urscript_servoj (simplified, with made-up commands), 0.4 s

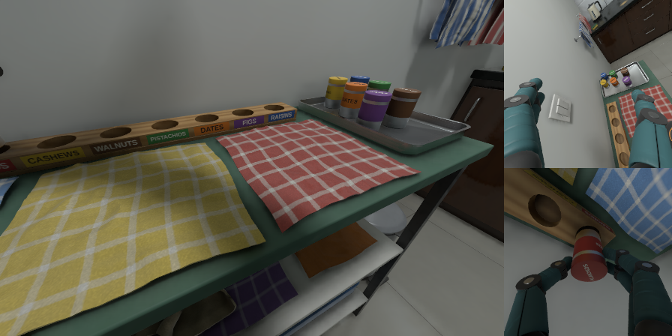R joints 108 1 -57 44 -117 78 115, 588 204 100, 27 21 -94, -61 79 0, 40, tips 0 -29 145, 12 28 147, -12 29 147. L joints 148 53 -86 94 130 -32 46, 468 -160 499, 25 -87 -43, -78 8 -62, 126, tips 0 75 145, 12 -74 147, -12 -74 147. Torso joints 423. Base. Head -26 34. Camera 181 -39 175, 75 -37 -55, -44 -90 0
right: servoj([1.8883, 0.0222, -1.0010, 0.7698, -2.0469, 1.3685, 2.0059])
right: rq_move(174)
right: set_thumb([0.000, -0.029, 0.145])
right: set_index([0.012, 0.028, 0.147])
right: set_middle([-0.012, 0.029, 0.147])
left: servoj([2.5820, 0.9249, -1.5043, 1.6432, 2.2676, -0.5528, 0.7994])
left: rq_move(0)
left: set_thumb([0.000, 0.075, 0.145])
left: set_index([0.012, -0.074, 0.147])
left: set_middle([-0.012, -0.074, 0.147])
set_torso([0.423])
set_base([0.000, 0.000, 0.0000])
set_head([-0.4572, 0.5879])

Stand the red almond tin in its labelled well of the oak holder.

right: servoj([1.8835, 0.0146, -1.0014, 0.7522, -2.0398, 1.3655, 1.9867])
right: rq_move(203)
right: set_thumb([0.000, -0.012, 0.140])
right: set_index([0.012, 0.015, 0.143])
right: set_middle([-0.012, 0.015, 0.143])
set_base([0.000, 0.000, 0.0001])
